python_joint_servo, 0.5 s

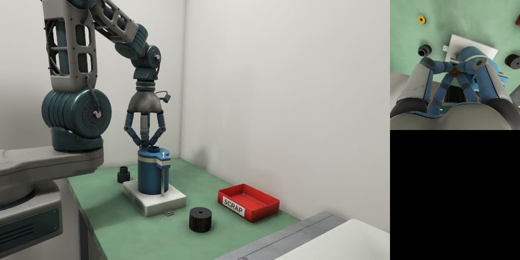R joints 10 -23 -11 133 0 58 146, 465 25 175, 0 0 -100, -68 -73 0, 19, tips 0 -19 156, 19 0 157, 0 19 157, -19 0 156. Torso joints 580. Base. Camera -60 -621 375, 75 63 -19, 65 -76 5
arm.servo_j([0.182, -0.406, -0.194, 2.315, 0.003, 1.020, 2.543])
arm.gripper.move(0.019)
arm.move_thumb(0.000, -0.019, 0.156)
arm.move_index(0.019, 0.000, 0.157)
arm.move_middle(0.000, 0.019, 0.157)
arm.move_ring(-0.019, 0.000, 0.156)
torso.move(0.580)
base.move(0.000, 0.000, 0.000)

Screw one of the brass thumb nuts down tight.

arm.servo_j([0.266, -0.539, -0.172, 2.288, 0.000, 1.024, 1.944])
arm.gripper.move(0.039)
arm.move_thumb(0.000, -0.028, 0.157)
arm.move_index(0.029, 0.000, 0.157)
arm.move_middle(0.000, 0.029, 0.157)
arm.move_ring(-0.029, 0.000, 0.157)
